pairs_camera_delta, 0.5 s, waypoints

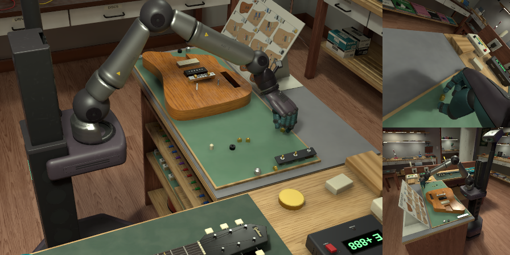R 303 -2 1639, -2 82 57, 79 36 -49, 12, tips 15 27 125, 15 66 126, 6 44 74, -9 40 66, -22 39 60. Base. Camera 1831, 2 -81 -58

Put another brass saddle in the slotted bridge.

position x=+0 y=+3 z=+2 rotation rx=+0.0 ry=+0.3 rz=+0.2 grip=-10 thumb thumb_x=+0 thumb_y=+7 thumb_z=+0 index index_x=+0 index_y=-7 index_z=+0 middle middle_x=+0 middle_y=+0 middle_z=+0 ring ring_x=+0 ring_y=+0 ring_z=+0 little little_x=+0 little_y=+0 little_z=+0 | base forward=+0 left=+0 turn_left=+0.0
